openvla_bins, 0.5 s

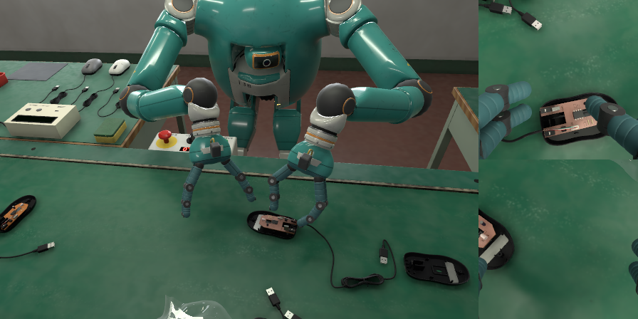R -45 93 726, 16 98 7, -94 17 -28, 126, tips 0 -75 146, 12 74 147, -12 74 147. L 103 106 682, -35 92 19, -84 -40 37, 49, tips 0 34 145, 12 -32 146, -12 -32 146. Camera 1354, -5 -77 -64

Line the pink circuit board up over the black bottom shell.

130 140 126 128 128 128 255 128 128 128 128 128 128 128 128 128 129 137 133 130 127 127 78 128 124 128 128 132 128 128 132 128
